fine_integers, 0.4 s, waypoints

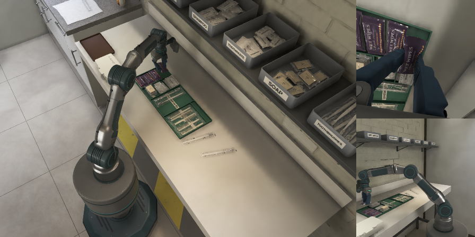R 609 343 70, 10 1 -100, 100 -1 10, 25. Base. Camera -61 -843 1422, 32 49 -81, 84 -55 0
60913,34344,6989,21823,21683,1101,2472,0,0,0

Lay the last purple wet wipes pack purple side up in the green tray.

63124,35766,3627,21808,21975,876,2376,3,32,0
